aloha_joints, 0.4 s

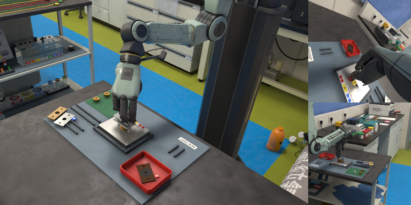R joints 8 5 96 26 -75 -47, 577 33 91, 0 0 -100, 79 61 0, 8, tips 19 42 149, 31 70 150, 8 69 150, -13 51 70. Torso joints 762. Base. Camera 1066 585 641, -61 -57 -56, -71 70 8
[0.139, 0.087, 1.670, 0.460, -1.302, -0.814, 0.07, 0.019, 0.042, 0.149, 0.031, 0.070, 0.150, 0.008, 0.069, 0.150, -0.013, 0.051, 0.070, 0.762, 0.000, 0.000, 0.000]

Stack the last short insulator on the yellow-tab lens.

[0.139, 0.087, 1.698, 0.457, -1.326, -0.802, 0.21, 0.019, 0.034, 0.149, 0.031, 0.077, 0.150, 0.008, 0.078, 0.150, -0.013, 0.048, 0.079, 0.762, 0.000, 0.000, 0.000]
